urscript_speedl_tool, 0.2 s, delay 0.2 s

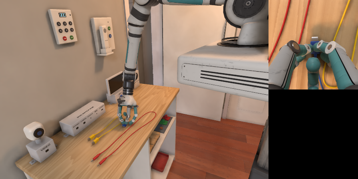R -89 491 703, -15 91 -39, -29 34 90, 22, tips 0 -12 145, 13 -5 147, 14 20 146, 13 -17 94, -23 -8 147. Base. Camera 512, -3 39 92, 100 9 0

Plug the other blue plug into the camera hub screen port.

speedl(in_tool([0.007, 0.005, -0.002, 0.48, 0.33, 0.01]), a=5)
rq_move(217)
set_thumb([0.000, 0.000, 0.000])
set_index([0.010, 0.009, -0.001])
set_middle([0.000, 0.000, 0.000])
set_ring([0.000, 0.000, 0.000])
set_little([0.000, 0.000, 0.000])
set_base([0.000, 0.000, 0.00])
